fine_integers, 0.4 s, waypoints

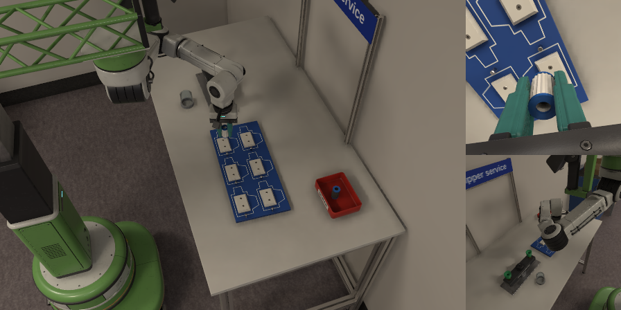R 608 53 137, 0 -1 -100, -95 30 0, 25. Base. Camera 395 -985 1348, 14 60 -79, 96 -27 -4
60751,5307,13673,18509,-25330,122,2526,0,0,0

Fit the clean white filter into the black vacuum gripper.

63168,19739,15426,23163,-21174,81,2078,-5,-2,0
